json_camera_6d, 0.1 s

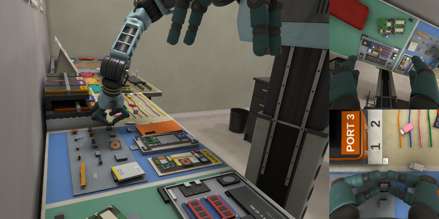R -201 43 840, -22 76 62, 91 -7 41, 6, tips 19 -12 107, 19 10 106, -19 16 109, -19 -15 109. L 72 -93 308, -7 94 32, -70 -28 66, 112, tips 19 66 131, 19 -66 131, -19 -66 131, -19 66 131. Base. Camera 356, 7 -94 -32
{"right": {"position": [-0.201, 0.043, 0.840], "rotation": [-0.352, -0.651, 0.672, 0.909, -0.069, 0.410], "gripper": 0.006, "thumb": [0.019, -0.012, 0.107], "index": [0.019, 0.010, 0.106], "middle": [-0.019, 0.016, 0.109], "ring": [-0.019, -0.015, 0.109]}, "left": {"position": [0.072, -0.093, 0.308], "rotation": [-0.713, 0.176, -0.679, -0.697, -0.278, 0.661], "gripper": 0.112, "thumb": [0.019, 0.066, 0.131], "index": [0.019, -0.066, 0.131], "middle": [-0.019, -0.066, 0.131], "ring": [-0.019, 0.066, 0.131]}, "base": [0.000, 0.000, 0.000]}

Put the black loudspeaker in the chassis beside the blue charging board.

{"right": {"position": [-0.170, 0.036, 0.829], "rotation": [-0.352, -0.651, 0.672, 0.910, -0.069, 0.409], "gripper": 0.006, "thumb": [0.019, -0.013, 0.107], "index": [0.019, 0.011, 0.106], "middle": [-0.019, 0.010, 0.105], "ring": [-0.019, -0.010, 0.105]}, "left": {"position": [0.073, -0.093, 0.308], "rotation": [-0.713, 0.175, -0.679, -0.698, -0.278, 0.660], "gripper": 0.112, "thumb": [0.019, 0.066, 0.131], "index": [0.019, -0.066, 0.131], "middle": [-0.019, -0.066, 0.131], "ring": [-0.019, 0.066, 0.131]}, "base": [0.000, 0.000, 0.000]}
